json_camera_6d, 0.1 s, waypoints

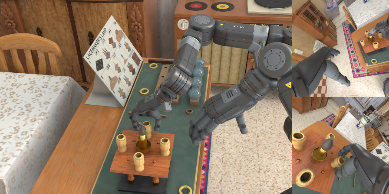R 3 105 1190, 4 79 61, -98 -10 19, 50, tips 15 14 124, 24 79 126, 7 79 125, -10 40 65, -22 40 58. L 172 81 796, 6 79 61, 100 -7 0, 96, tips 15 12 123, 21 -106 124, 4 -106 125, -13 -107 122, -28 -104 102. Base. Camera 994, -6 -79 -61
{"right": {"position": [0.003, 0.105, 1.190], "rotation": [-0.215, 0.600, -0.770, -0.976, -0.099, 0.195], "gripper": 0.050, "thumb": [0.015, 0.014, 0.124], "index": [0.024, 0.079, 0.126], "middle": [0.007, 0.079, 0.125], "ring": [-0.010, 0.040, 0.065], "little": [-0.022, 0.040, 0.058]}, "left": {"position": [0.172, 0.081, 0.796], "rotation": [-0.044, -0.612, 0.790, 0.997, -0.073, 0.000], "gripper": 0.096, "thumb": [0.015, 0.012, 0.123], "index": [0.021, -0.106, 0.124], "middle": [0.004, -0.106, 0.125], "ring": [-0.013, -0.107, 0.122], "little": [-0.028, -0.104, 0.102]}, "base": [0.000, 0.000, 0.000]}

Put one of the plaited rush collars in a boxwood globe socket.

{"right": {"position": [0.003, 0.101, 1.187], "rotation": [-0.215, 0.601, -0.770, -0.975, -0.090, 0.202], "gripper": 0.050, "thumb": [0.015, 0.014, 0.124], "index": [0.024, 0.080, 0.126], "middle": [0.007, 0.080, 0.125], "ring": [-0.010, 0.041, 0.065], "little": [-0.022, 0.040, 0.058]}, "left": {"position": [0.172, 0.082, 0.796], "rotation": [-0.045, -0.611, 0.791, 0.997, -0.075, -0.001], "gripper": 0.096, "thumb": [0.015, 0.012, 0.123], "index": [0.021, -0.106, 0.124], "middle": [0.004, -0.106, 0.125], "ring": [-0.013, -0.107, 0.122], "little": [-0.028, -0.104, 0.102]}, "base": [0.000, 0.000, 0.000]}
